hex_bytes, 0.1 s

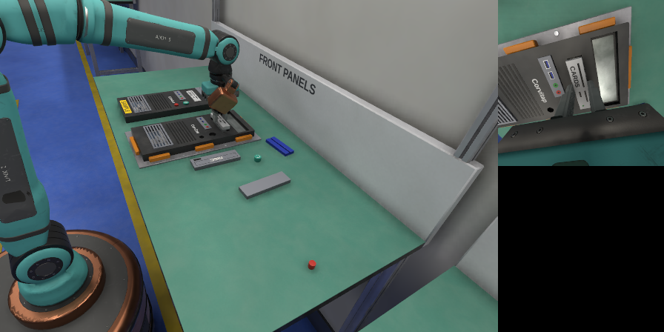R -61 466 874, 0 100 0, 87 0 49, 25. Camera 525, 5 61 79, 100 -8 0

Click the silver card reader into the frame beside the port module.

8027FF8218018007F2FF6
